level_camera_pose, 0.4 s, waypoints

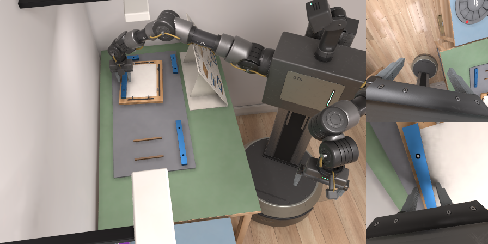R -330 1341 1278, 0 100 0, 100 0 5, 44. L 385 1005 491, 0 100 0, -92 0 39, 110. Base. Camera 2166, -2 80 60, 100 2 0
R417835569500600500600500505044 L596751373500600500408500539110 B500500500

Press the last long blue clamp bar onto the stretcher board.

R418828569500600500600500503044
